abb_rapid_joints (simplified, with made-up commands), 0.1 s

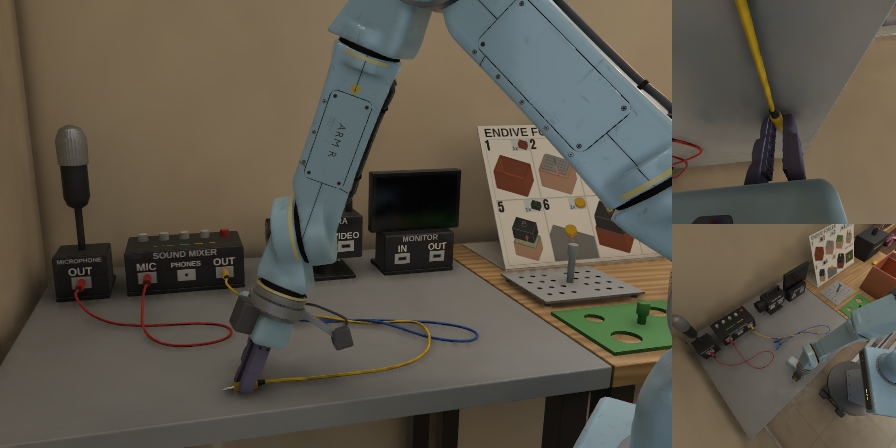R joints -6 38 0 120 65 22 -124, 534 113 15, 21 33 -92, -84 54 0, 9. Torso joints 452. Camera 62 598 372, 56 -79 -24, -82 -58 0
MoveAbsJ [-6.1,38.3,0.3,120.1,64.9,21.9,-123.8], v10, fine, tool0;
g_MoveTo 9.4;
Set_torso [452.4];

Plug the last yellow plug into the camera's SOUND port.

MoveAbsJ [-8.7,35.9,-3.0,119.9,60.0,24.5,-118.4], v150, fine, tool0;
g_MoveTo 0.0;
